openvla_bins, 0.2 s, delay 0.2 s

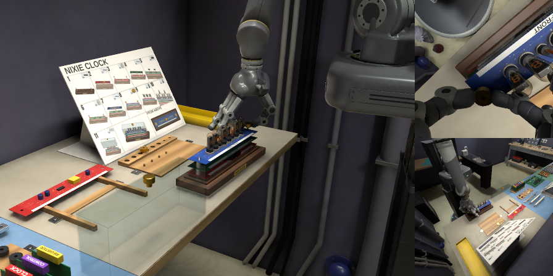R 120 -35 1324, -3 93 36, -96 7 -26, 19, tips 0 -23 157, 30 99 175, 0 19 159, -30 103 174. Base. Camera 541, 3 -93 -36

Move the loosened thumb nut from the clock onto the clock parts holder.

128 128 128 128 128 128 7 128 128 128 128 128 128 128 128 128 128 128 128 128 128 128
